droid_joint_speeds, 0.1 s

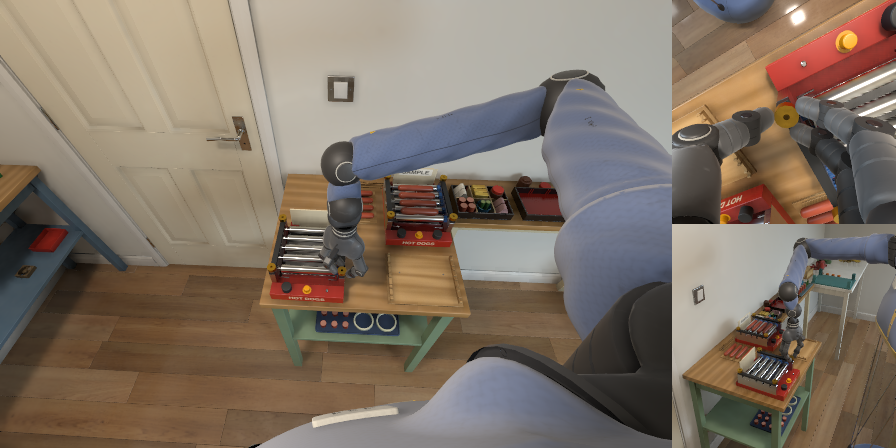R joints 78 45 -102 125 -78 -19 132, 544 -195 120, -1 0 -100, 80 60 -1, 18, tips 0 -22 176, 15 21 178, -15 18 178. Torso joints 884. Base. Head -19 51. Camera 129 -32 874, 59 -20 -78, -33 -94 0

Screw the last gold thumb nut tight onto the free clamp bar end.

[0.05, -0.01, -0.06, -0.01, 0.04, 0.00, -1.80, 0.90, 0.000, 0.000, 0.000, 0.000, 0.000, 0.000, 0.000, 0.000, 0.000, 0.002, 0.000, 0.000, 0.00, 0.00, 0.00]
